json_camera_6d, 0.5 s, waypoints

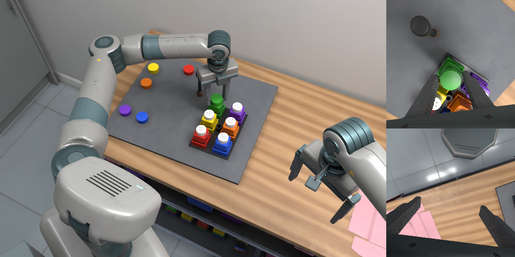R 294 165 916, 2 56 83, -59 -66 46, 128. L 83 -107 1346, 2 56 83, 95 -28 16, 53. Base. Camera 1958, -2 -56 -83
{"right": {"position": [0.294, 0.165, 0.916], "rotation": [-0.806, 0.502, -0.314, -0.591, -0.661, 0.462], "gripper": 0.128}, "left": {"position": [0.083, -0.107, 1.346], "rotation": [-0.319, -0.782, 0.536, 0.947, -0.277, 0.160], "gripper": 0.053}, "base": [0.000, 0.000, 0.000]}

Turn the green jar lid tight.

{"right": {"position": [0.295, 0.165, 0.916], "rotation": [-0.806, 0.501, -0.315, -0.591, -0.661, 0.461], "gripper": 0.128}, "left": {"position": [0.083, -0.107, 1.346], "rotation": [-0.999, 0.033, 0.004, -0.025, -0.832, 0.555], "gripper": 0.053}, "base": [0.000, 0.000, 0.000]}
